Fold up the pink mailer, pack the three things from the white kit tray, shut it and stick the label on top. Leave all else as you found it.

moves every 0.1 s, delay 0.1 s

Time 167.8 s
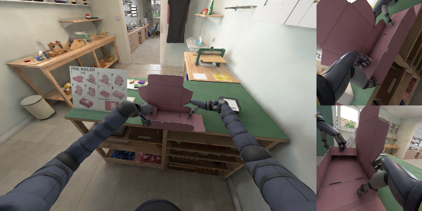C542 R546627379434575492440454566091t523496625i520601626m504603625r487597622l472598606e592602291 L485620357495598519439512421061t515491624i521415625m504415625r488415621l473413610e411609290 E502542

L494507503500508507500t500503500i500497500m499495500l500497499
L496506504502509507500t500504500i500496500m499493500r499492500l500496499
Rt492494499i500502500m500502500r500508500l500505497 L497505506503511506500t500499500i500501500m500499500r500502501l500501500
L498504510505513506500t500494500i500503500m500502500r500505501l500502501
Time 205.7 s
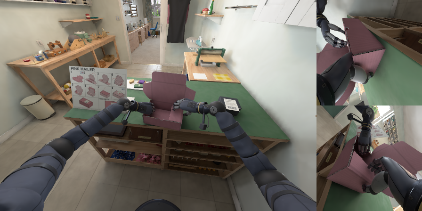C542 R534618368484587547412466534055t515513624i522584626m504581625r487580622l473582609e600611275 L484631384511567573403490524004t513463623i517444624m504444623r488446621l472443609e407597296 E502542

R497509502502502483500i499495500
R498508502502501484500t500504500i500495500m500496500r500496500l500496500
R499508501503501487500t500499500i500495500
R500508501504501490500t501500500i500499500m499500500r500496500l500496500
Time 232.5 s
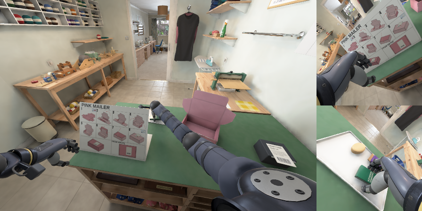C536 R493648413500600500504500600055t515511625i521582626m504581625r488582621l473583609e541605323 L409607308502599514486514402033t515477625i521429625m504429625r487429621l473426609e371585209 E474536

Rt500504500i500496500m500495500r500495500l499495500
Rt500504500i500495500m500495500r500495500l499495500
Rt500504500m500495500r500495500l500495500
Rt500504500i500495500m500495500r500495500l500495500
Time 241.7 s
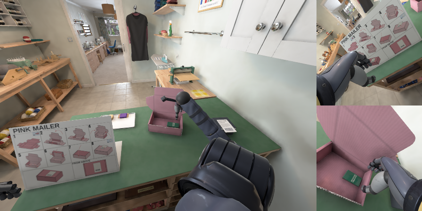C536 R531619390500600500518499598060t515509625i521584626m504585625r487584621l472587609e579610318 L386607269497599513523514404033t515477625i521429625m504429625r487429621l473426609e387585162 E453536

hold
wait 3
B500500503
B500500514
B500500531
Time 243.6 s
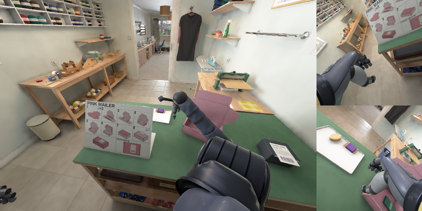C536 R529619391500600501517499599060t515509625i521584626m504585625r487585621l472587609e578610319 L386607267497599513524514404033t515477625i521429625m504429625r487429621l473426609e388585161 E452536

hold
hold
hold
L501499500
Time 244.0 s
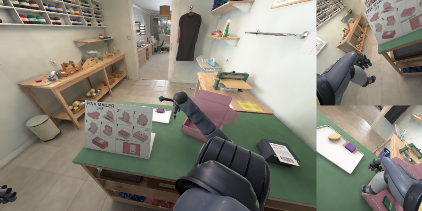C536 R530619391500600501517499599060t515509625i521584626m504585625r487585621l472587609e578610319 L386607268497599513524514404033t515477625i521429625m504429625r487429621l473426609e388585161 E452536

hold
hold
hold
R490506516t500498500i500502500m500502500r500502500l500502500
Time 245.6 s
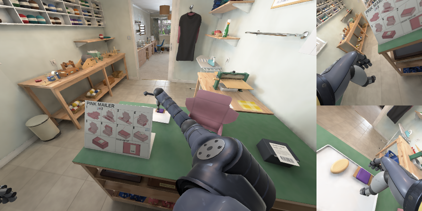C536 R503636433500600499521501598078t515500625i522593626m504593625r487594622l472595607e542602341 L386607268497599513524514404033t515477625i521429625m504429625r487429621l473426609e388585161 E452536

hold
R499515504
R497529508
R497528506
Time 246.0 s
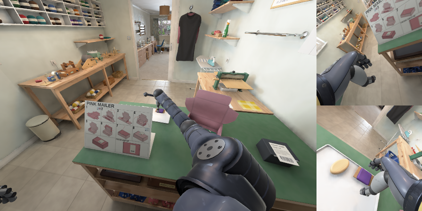C536 R503640434500600500521500598078t515500625i522593626m504593625r487594622l472595607e541603342 L386607268497599513524514404033t515477625i521429625m504429625r487429621l473426609e388585161 E452536

R498516502t500502500i499498500m500498500r500498500l500499501
R500507498t500504500i499499500
R500502497t500502500i500498500m500497500r500497500l500498501
R499500497t500502500i500499500m500499500r500497500l500497501
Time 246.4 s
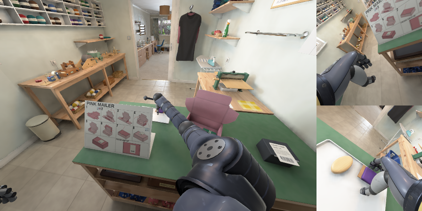C536 R502646434500600500521500598075t515502625i521592626m504592625r487592622l473593608e538604341 L386607268497599513524514404033t515477625i521429625m504429625r487429621l473426609e388585161 E452536

R499500497t500507500i500496500m500497500r500496500l500496501
R499501496t500504500m500496500l500497501
R500501496t500504500i500496500m500495500r500496500l500497501
R500502497t500499500i500501500m500499500r500497500
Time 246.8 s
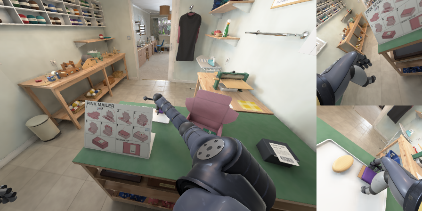C536 R502646433500600500521500598067t515507625i521589626m504590625r487588621l473590609e539605340 L386607268497599513524514404033t515477625i521429625m504429625r487429621l473426609e388585161 E452536

R500503499t500504500i500499500m500499500r500497500l500497500
R500505499t500509500i500497500m500498500
R500506499t501516499i500493500m500496500
R500506500t501514499i500493500
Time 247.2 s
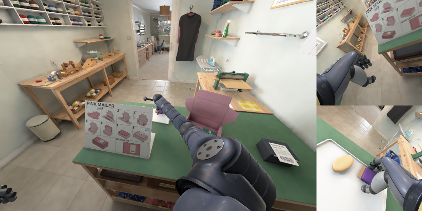C536 R502646433500600501521499598061t515512625i521587626m504589625r487585621l473586609e540605340 L386607268497599513524514404033t515477625i521429625m504429625r487429621l473426609e388585161 E452536

Rt500494500i500497500m500495501
Rm500495501
R500506498t499503500i500497500m500498501r500497500l500497500
Rt500516498i500494500m500497500
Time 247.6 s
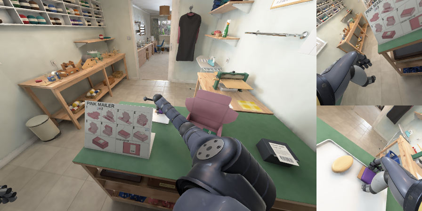C536 R502646434500600502521498598060t515512625i521586625m504588625r487585622l473586609e539605340 L386607268497599513524514404033t515477625i521429625m504429625r487429621l473426609e388585161 E452536

Rt501523497i500491500m500495500l500498500
Rt501516497r500498500
Ri500489499m500494500r500497500l500499500
Rm500493500
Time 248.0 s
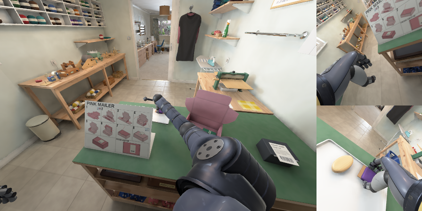C536 R502646433500600502521498598049t516523624i521586625m504588625r487584622l473584609e540605340 L386607268497599513524514404033t515477625i521429625m504429625r487429621l473426609e388585161 E452536

hold
hold
R500503498
R499499498
R500492498
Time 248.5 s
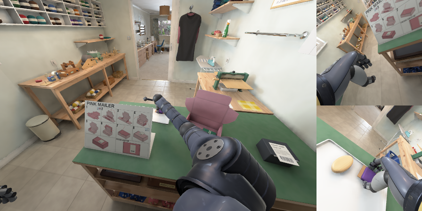C536 R502646433500600502521498598048t516523624i521585625m504587625r487583622l473583609e540605340 L386607268497599513524514404033t515477625i521429625m504429625r487429621l473426609e388585161 E452536

R500485499m500497500
R500478499
R499475498
R500483498
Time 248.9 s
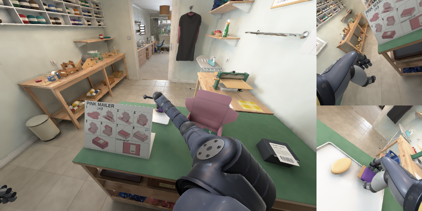C536 R502641432500600500521500598048t516522624i521585625m504584625r487583622l473583609e540604340 L386607268497599513524514404033t515477625i521429625m504429625r487429621l473426609e388585161 E452536

R500494499
R500500500
hold
R502499498500501500500t500514497r501497500
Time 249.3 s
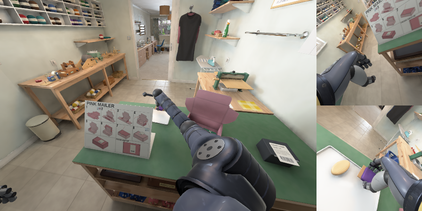C536 R502637432500600500521500598048t516522624i521585625m504584625r487583622l473583609e541603341 L386607268497599513524514404033t515477625i521429625m504429625r487429621l473426609e388585161 E452536

R511492486500502500500
R522485473500504500500e533507490
R529482467500505500500
R531482466500505500500
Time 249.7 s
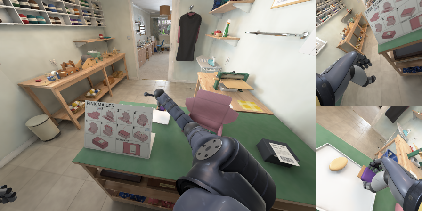C536 R508633424500600501525500597047t516522624i521585625m504584625r488583622l473583609e552606337 L386607268497599513524514404033t515477625i521429625m504429625r487429621l473426609e388585161 E452536

R531484467499504500500
R532486469499504500500
R533488470499505500500
R534490471499505500500
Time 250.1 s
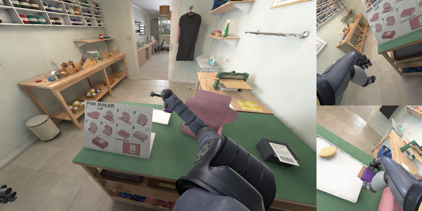C536 R519627413499600501530499595047t516522624i521585625m504584625r488583622l473583609e563607332 L386607268497599513524514404033t515477625i521429625m504429625r487429621l473426609e388585161 E452536

R535493472499505499500
R535495473499505499500
R536497474499505500500
R538497475499505500500
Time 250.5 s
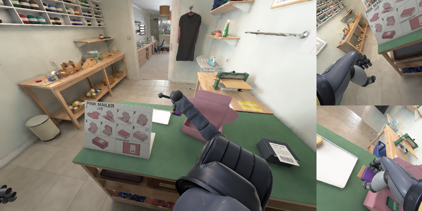C536 R534623401500600501537499593047t516522624i521585625m504584625r488583622l473583609e574609323 L386607268497599513524514404033t515477625i521429625m504429625r487429621l473426609e388585161 E452536

R541498476499505500500
R541498477500505499500e519505470
R542499477500505499500e518504470
R542499478500504499500e515504470
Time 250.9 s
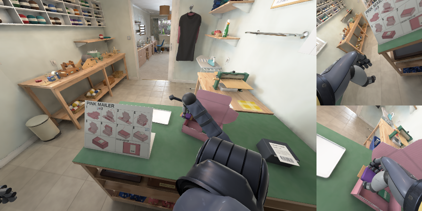C536 R550623390499600500544500590047t516522624i521585625m504584625r488583622l473583609e582612310 L386607268497599513524514404033t515477625i521429625m504429625r487429621l473426609e388585161 E452536

R541500479499504500500e512505470
R541500481499504500500
R541503482500504500500
R542506482500504499500
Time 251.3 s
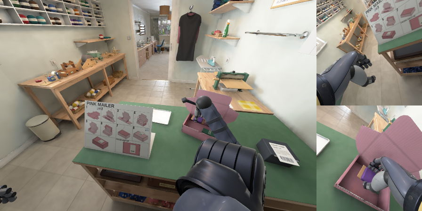C536 R568622381499600500549500587047t516522624i521585625m504584625r488583622l473583609e588615298 L386607268497599513524514404033t515477625i521429625m504429625r487429621l473426609e388585161 E452536

R542509482500503499500
R539510484500503500500
R524507490
R509502497
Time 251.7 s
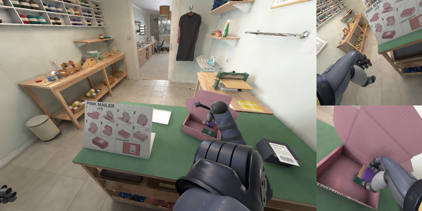C536 R585626374499600500553500585047t516522624i521585625m504584625r488583622l473583609e589617285 L386607268497599513524514404033t515477625i521429625m504429625r487429621l473426609e388585161 E452536

hold
hold
R499500500500500499500
hold
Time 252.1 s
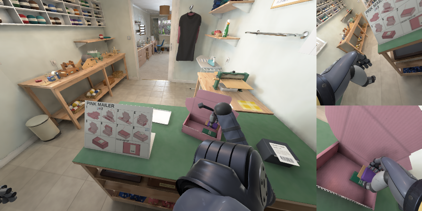C536 R588626373500600500554500584047t516522624i521585625m504584625r488583622l473583609e590617283 L386607268497599513524514404033t515477625i521429625m504429625r487429621l473426609e388585161 E452536

R499506500500499500500e502499496
R497518501500497500500
R496525501500496500500
R497524501
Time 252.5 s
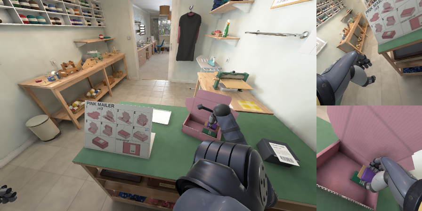C536 R587630374500600500552500585047t516522624i521585625m504584625r488583622l473583609e590617282 L386607268497599513524514404033t515477625i521429625m504429625r487429621l473426609e388585161 E452536

R498520501500499500500
R499516500
R500513500
R500511500
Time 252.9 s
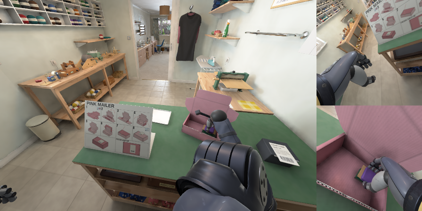C536 R586638374500600500550500587047t516522624i521585625m504584625r488583622l473583609e588619278 L386607268497599513524514404033t515477625i521429625m504429625r487429621l473426609e388585161 E452536

R500507500
hold
hold
hold
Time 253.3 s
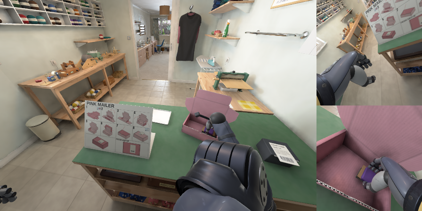C536 R586642374500600500550500587047t516522624i521585625m504584625r488583622l473583609e587620277 L386607268497599513524514404033t515477625i521429625m504429625r487429621l473426609e388585161 E452536

R500515500t500524493i500485499m501495499r499496499
R500531500t502535487i499478498m501492498r500494499
R500541499r500494499
R501547499t503528491i500482498m500492499r501496500l500499500
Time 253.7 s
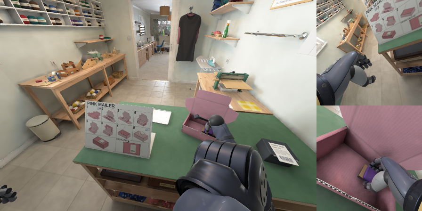C536 R587647375501600502550498587044t515525623i521584625m505584624r487583621l473583609e586621277 L386607268497599514524514404033t515477625i521429625m504429625r487429621l473426609e388585162 E452536

R502537500t501505500i501497500m500499501r500499500l500499500
R503505505499500500500t501496502i501501500m500500501l500498500
R503506507
Ri500498500
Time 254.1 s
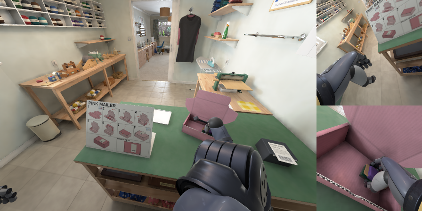C536 R587648376501600503550497587043t515526623i521584625m505584625r487582621l473581609e585622276 L386608268497599514524514404033t515477625i521429625m504429625r487429621l473426609e389585162 E452536

Ri500498500m500498500
Ri500497500m500497500r500497500
Rt501501501i500496500m500495500
R501507502500500500500i500495500r500497500
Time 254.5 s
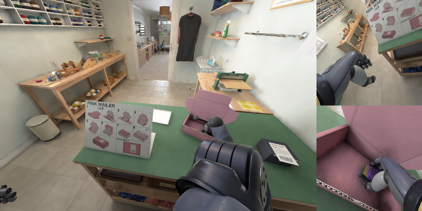C536 R587648376501600503550497587042t515525623i521583625m505582625r487580621l473581609e585622277 L386607268497599514524514404033t515477625i521429625m504429625r487429621l473426609e388585162 E452536

R501506501i500495500m499495499r500497500
R501505499
R501504499i500496499m500496499
R500503499i500496499m500496499
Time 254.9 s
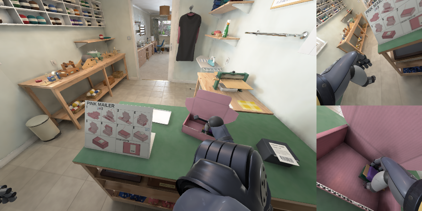C536 R587648376500600503550497587041t515523624i521580625m504579625r487578621l473581609e584622276 L386607268497599513524514404033t515477625i521429625m504429625r487429621l473426609e388585161 E452536

R500502500t500502500i500496499
Rt500503500i500496500
R500502499i500496500m500496499
Rm500497499r500501500
Rt500493500i500505500m500506500r500509500l500509500
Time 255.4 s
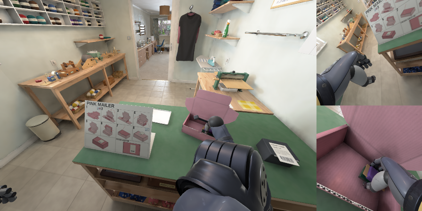C536 R587648376501600503550497587041t515522624i521579625m504578625r487577621l473581609e584622276 L386607268497599513524514404033t515477625i521429625m504429625r487429621l473426609e388585161 E452536

Rt500484500i500509500m500510500r500512500l500510500
Rt500481499i500510500m500511500r500509500
Rt500480499i500505500m500506500
Rt500485499m500501500
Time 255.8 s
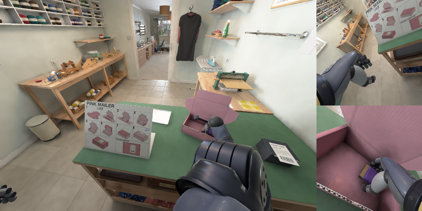C536 R587648376501600503550497587067t515507624i521589625m504589625r487588621l473590609e584622276 L386607268497599513524514404033t515477625i521429625m504429625r487429621l473426609e388585161 E452536

Rt501490499
R500495499m500499501
R500486499t500498500
R500476499t500505501
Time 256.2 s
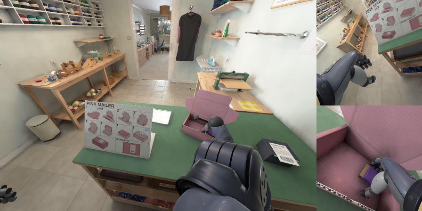C536 R586647375501600503550497587076t516497623i521588625m504588625r487588621l473590609e584622276 L386607268497599513524514404033t515477625i521429625m504429625r487429621l473426609e388585161 E452536

R499469499t499508501
R495462500e510490513
R491459500
R485469502500499500500t500502500
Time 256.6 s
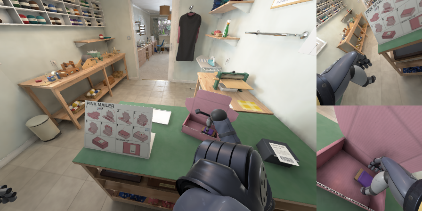C536 R585631375501600503550497587068t515505624i521588625m504588626r487588621l473590609e588618281 L386607268497599513524514404033t515477625i521429625m504429625r487429621l473426609e388585161 E452536

R477486507
R468497513499497500500
R460500520499495501500
R455500524499493501500e493496533
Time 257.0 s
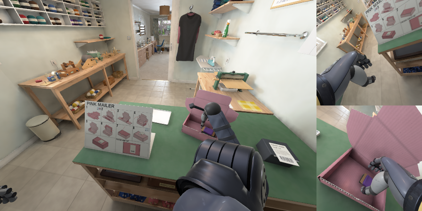C536 R574627379501600503547497588068t515506624i521588625m504588626r487588621l473590609e587618288 L386607268497599513524514404033t515477625i521429625m504429625r487429621l473426609e388585161 E452536

R453500526499492500500i500499500l499500500e492493536
R453500528499492500500e490493537
R453499528500491501500e487493537
R454499527500490501500l500501500e486492535
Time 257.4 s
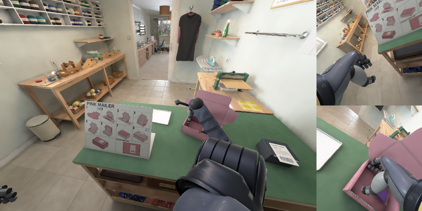C536 R554627390500600501537499593067t515506624i521588625m504588626r487588621l473589609e584616303 L386607268497599513524514404033t515477625i521429625m504429625r487429621l473426609e388585161 E452536

R456500526500490500500t500501500r500499500
R460500524499489500500
R464500522499488499500i500499500m500499499
R466501521500486498500
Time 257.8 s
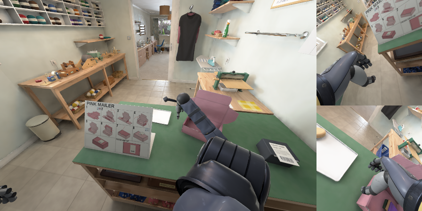C536 R536627401501600499522500598066t515506624i521588625m504588626r487588621l473590609e577612317 L386607268497599513524514404033t515477625i521429625m504429625r487429621l473426609e388585161 E452536

R468502520500485498500m500499500
R469502519500483497500
R471502519501482497500l500499500
R471503518501481497500
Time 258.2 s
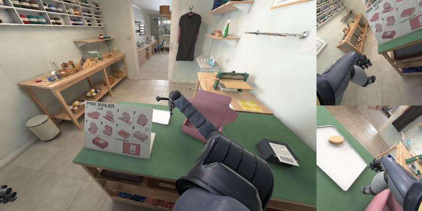C536 R521628410507600500496500600065t515506624i521587625m504587625r487587621l473589609e570606329 L386607268497599513524514404033t515477625i521429625m504429625r487429621l473426609e388585161 E452536

R472503517501481497500
R473503516501481496500
R473504516502481497500
R473504515502482498500
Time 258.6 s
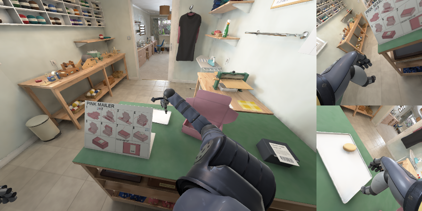C536 R512629417512599503472501596065t515506624i521587625m504587625r487587621l473589609e565603334 L386607268497599513524514404033t515477625i521429625m504429625r487429621l473426609e388585161 E452536

R474504514502483498500
R474504514502483499500
R475504514502483499500
R476504514503483498500
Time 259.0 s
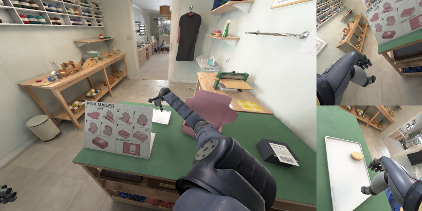C536 R501631423513599508449500586065t515506624i521587625m504587625r487587621l473589609e558601339 L386607268497599513524514404033t515477625i521429625m504429625r487429621l473426609e388585161 E452536

R476504513503484498500
R477504512503484498500
R477505512503483498500
R478505511503483498500
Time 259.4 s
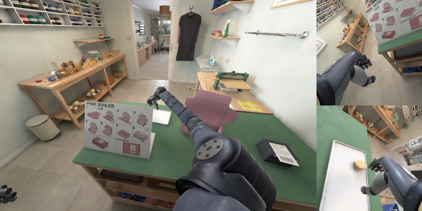C536 R489633430514598516427499568065t515506624i521587625m504587625r487587621l473589609e546599343 L386607268497599513524514404033t515477625i521429625m504429625r487429621l473426609e388585161 E452536

R479505511503483498500
R479505511503483498500
R480506510503483498500
R486504507502487499500
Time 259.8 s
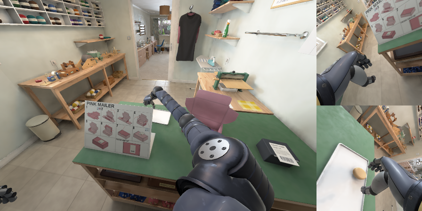C536 R480635435512596523412500548065t515506624i521587625m504587625r487587621l473589609e536595346 L386607268497599513524514404033t515477625i521429625m504429625r487429621l473426609e388585161 E452536

hold
hold
hold
hold
